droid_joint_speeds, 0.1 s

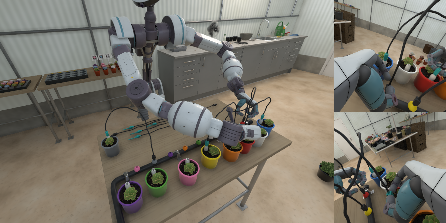R joints 82 7 -68 47 117 -62 -15, 780 197 111, -61 48 -63, 64 77 -2, 0, tips 27 43 133, 28 72 135, 9 56 79. L joints 39 72 -48 112 14 -26 118, 679 345 82, 38 -62 -68, -87 -50 -3, 8, tips 25 -38 134, 27 -76 136, 8 -56 80. Torso joints 506. Base. Camera 1145 -426 637, -75 37 -54, 46 89 -3

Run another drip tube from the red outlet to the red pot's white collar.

[0.00, 0.00, 0.00, 0.00, 0.00, 0.00, 0.00, 1.00, 0.000, 0.000, 0.000, 0.000, 0.000, 0.000, 0.000, 0.000, 0.000, 0.00, 0.00, 0.00, 0.00, 0.00, 0.00, 0.00, 0.90, 0.000, 0.000, 0.000, 0.000, 0.000, 0.000, 0.000, 0.004, 0.012, 0.000, 0.000, 0.000, 0.00]
